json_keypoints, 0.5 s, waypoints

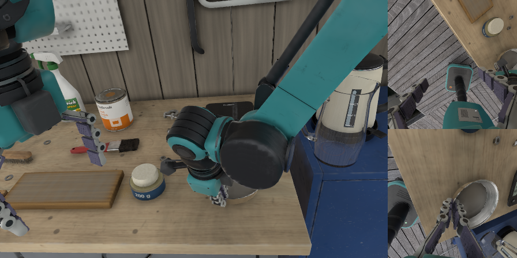R 539 -74 45, 15 -31 -94, 40 -85 35, 4. L 549 194 267, 0 0 -100, 34 -94 0, 116. Camera 221 208 527, 67 -49 -56, -65 -76 -11
{"right": {"points": [521.0, -37.0, 157.4, 534.5, -64.2, 40.7, 544.1, -84.3, 48.9]}, "left": {"points": [549.8, 194.6, 386.5, 572.4, 130.2, 266.6, 526.4, 258.2, 266.4]}}

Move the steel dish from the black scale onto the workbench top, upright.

{"right": {"points": [520.9, -37.2, 148.9, 527.2, -49.4, 26.0, 550.9, -99.7, 46.5]}, "left": {"points": [549.5, 194.6, 386.6, 572.0, 130.4, 266.7, 526.0, 258.3, 266.6]}}
